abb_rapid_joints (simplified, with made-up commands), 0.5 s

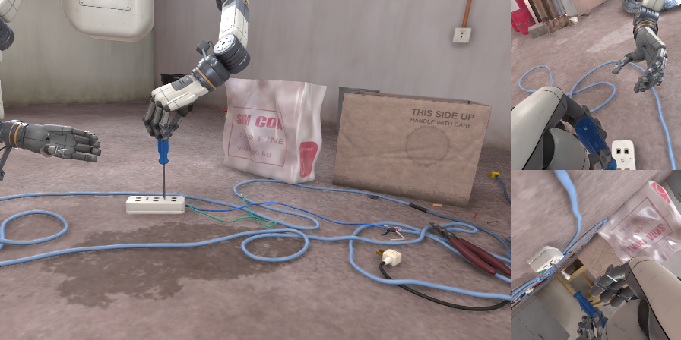R joints 26 20 -79 31 -4 66 -73, 391 -26 122, 74 67 3, -64 72 -28, 50, tips 15 14 124, 21 79 125, 4 79 125, -12 80 122, -27 82 109. L joints 68 32 -115 45 -21 60 94, 440 155 190, -32 -17 -93, -32 95 -6, 11, tips 15 -34 123, 20 -59 126, 4 -61 124, -13 -52 122, -28 -55 109. Torso joints 15. Camera 1246 157 329, -93 25 -26, 24 97 7
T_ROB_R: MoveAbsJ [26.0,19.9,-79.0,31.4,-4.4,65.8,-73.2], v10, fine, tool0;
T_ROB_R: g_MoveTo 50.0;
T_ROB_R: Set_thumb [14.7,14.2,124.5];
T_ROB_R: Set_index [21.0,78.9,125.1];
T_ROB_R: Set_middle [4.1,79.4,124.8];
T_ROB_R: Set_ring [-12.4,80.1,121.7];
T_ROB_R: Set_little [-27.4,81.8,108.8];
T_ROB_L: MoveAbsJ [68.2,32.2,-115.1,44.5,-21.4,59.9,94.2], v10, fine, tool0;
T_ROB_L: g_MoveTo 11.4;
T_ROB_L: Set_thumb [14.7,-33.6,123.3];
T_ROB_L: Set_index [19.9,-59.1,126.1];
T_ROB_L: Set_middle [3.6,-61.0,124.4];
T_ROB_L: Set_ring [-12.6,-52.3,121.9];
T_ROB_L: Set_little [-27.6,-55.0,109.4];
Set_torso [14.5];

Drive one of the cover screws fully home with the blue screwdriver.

T_ROB_R: g_MoveTo 49.9;
T_ROB_R: Set_thumb [14.8,14.0,124.7];
T_ROB_R: Set_index [21.0,79.1,125.1];
T_ROB_R: Set_middle [4.1,79.6,124.8];
T_ROB_R: Set_ring [-12.4,79.9,121.7];
T_ROB_L: MoveAbsJ [70.4,50.3,-116.5,77.2,-18.6,23.2,110.2], v300, fine, tool0;
T_ROB_L: g_MoveTo 0.5;
T_ROB_L: Set_thumb [16.2,-62.5,110.4];
T_ROB_L: Set_index [19.6,-42.1,119.2];
T_ROB_L: Set_middle [5.1,-44.9,116.3];
T_ROB_L: Set_ring [-12.6,-52.0,121.9];
T_ROB_L: Set_little [-27.9,-55.8,109.4];
